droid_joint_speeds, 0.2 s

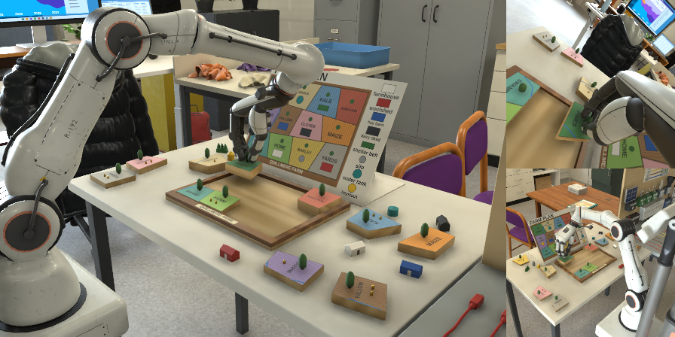R joints 14 27 79 8 104 -144, 627 13 874, 1 9 -100, 0 100 9, 3, tips 21 54 176, 34 78 178, 9 77 178, -14 61 80, -31 59 72. Torso joints 315. Base. Camera -195 -837 1284, 66 67 -35, 71 -70 -1

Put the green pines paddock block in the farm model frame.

[0.04, 0.13, -0.07, 0.07, 0.08, 0.12, 1.00, 0.000, 0.000, 0.000, 0.000, 0.000, 0.000, 0.000, 0.000, 0.000, 0.000, 0.000, 0.000, 0.000, 0.000, 0.000, 0.001, 0.000, 0.000, 0.00]
